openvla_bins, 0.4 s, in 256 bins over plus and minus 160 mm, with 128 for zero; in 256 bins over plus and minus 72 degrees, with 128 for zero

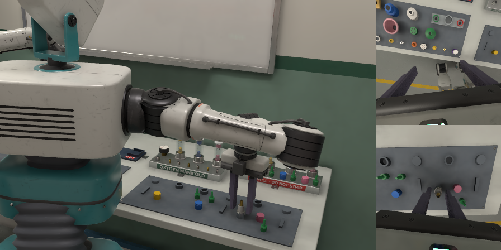R 158 242 1214, -2 94 34, 84 20 -50, 41. L -417 -26 1297, -3 94 34, 100 6 -8, 128. Base. Camera 1435, 3 -94 -34

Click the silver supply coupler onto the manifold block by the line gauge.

128 129 128 128 128 128 2 128 128 128 128 128 128 255 128 128 128
